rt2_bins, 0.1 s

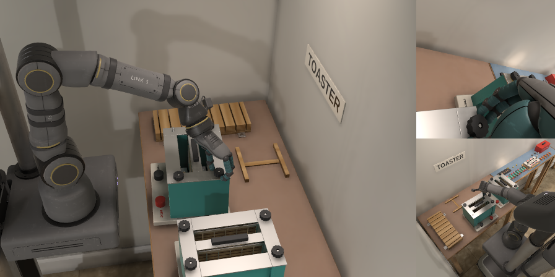R 440 -63 167, 0 0 -100, 61 -79 0, 29, tips 12 18 104, 18 60 105, 4 60 105. Base. Camera 271 -900 1009, 13 75 -65, 99 -16 0

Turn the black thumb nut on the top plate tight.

0 128 128 128 128 128 125 185 128 126 128 128 130 128 128 130 128 128 128 128
